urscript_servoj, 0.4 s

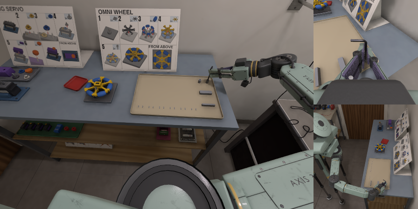R joints 72 101 -103 78 -13 65 91, 799 -139 77, 30 82 -48, 94 -34 2, 4. Torso joints 607. Base. Camera 229 16 489, 60 13 -79, 21 -98 0
servoj([1.2603, 1.7668, -1.7923, 1.3602, -0.2325, 1.1293, 1.5940])
rq_move(245)
set_torso([0.607])
set_base([0.000, 0.000, 0.0000])

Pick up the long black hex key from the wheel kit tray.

servoj([1.2683, 1.7301, -1.7910, 1.3555, -0.2288, 1.1284, 1.5664])
rq_move(255)
set_base([0.000, 0.000, 0.0002])
